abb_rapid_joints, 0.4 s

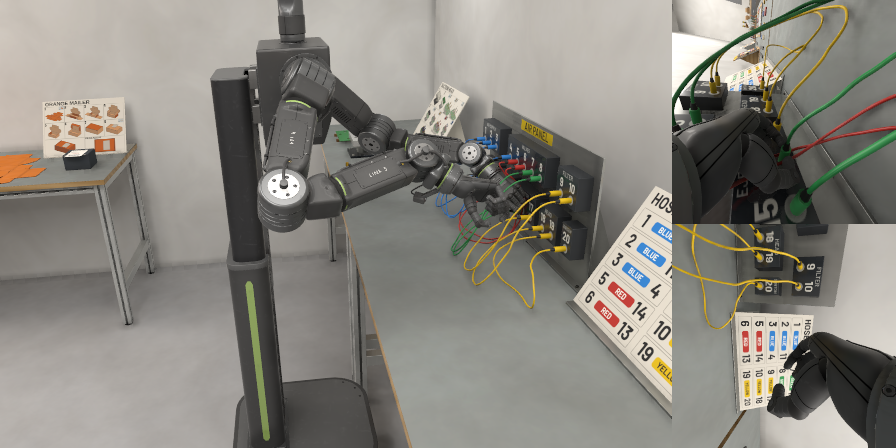R joints -32 53 21 132 10 -58 -3, 419 -451 234, 31 -68 -67, 93 35 7, 13, tips 14 21 91, 14 57 92, 6 36 62, -8 34 56, -18 33 50. L joints 41 4 -47 58 55 -37 -80, 631 -56 91, 62 -6 -78, 1 100 -6, 6, tips 14 -25 91, 15 -51 92, 6 -37 63, -8 -34 55, -18 -33 50. Torso joints 880. Base. Camera 11 -1473 687, 8 92 -38, 99 -10 -5
T_ROB_R: MoveAbsJ [-32.3,52.7,21.3,132.5,9.8,-57.7,-3.1], vmax, fine, tool0;
T_ROB_R: g_MoveTo 13.2;
T_ROB_R: Set_thumb [13.9,20.9,90.9];
T_ROB_R: Set_index [14.2,57.0,91.9];
T_ROB_R: Set_middle [5.7,36.3,61.9];
T_ROB_R: Set_ring [-7.9,34.0,55.6];
T_ROB_R: Set_little [-17.7,32.5,50.0];
T_ROB_L: MoveAbsJ [41.1,3.7,-46.8,57.8,54.8,-36.6,-80.0], vmax, fine, tool0;
T_ROB_L: g_MoveTo 6.1;
T_ROB_L: Set_thumb [14.4,-25.1,91.1];
T_ROB_L: Set_index [15.2,-50.8,92.2];
T_ROB_L: Set_middle [5.5,-36.8,62.5];
T_ROB_L: Set_ring [-8.0,-34.0,55.0];
T_ROB_L: Set_little [-17.7,-33.1,50.1];
Set_torso [880.1];
Set_base [0.0,0.0,0.0];

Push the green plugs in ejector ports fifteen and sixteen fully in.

T_ROB_R: MoveAbsJ [-32.2,52.7,21.2,132.4,9.8,-57.7,-3.1], vmax, fine, tool0;
T_ROB_R: Set_index [14.1,57.6,91.9];
T_ROB_R: Set_middle [5.7,37.0,61.2];
T_ROB_R: Set_ring [-8.0,34.1,55.6];
T_ROB_R: Set_little [-17.1,32.1,50.7];
T_ROB_L: MoveAbsJ [41.3,3.6,-46.8,57.4,55.0,-36.7,-80.2], vmax, fine, tool0;
T_ROB_L: g_MoveTo 1.0;
T_ROB_L: Set_thumb [14.8,-28.9,90.1];
T_ROB_L: Set_index [15.3,-49.2,91.3];
T_ROB_L: Set_middle [5.5,-36.8,62.6];
T_ROB_L: Set_ring [-8.0,-34.0,55.1];
T_ROB_L: Set_little [-17.6,-33.3,50.2];
Set_base [0.1,0.0,0.0];
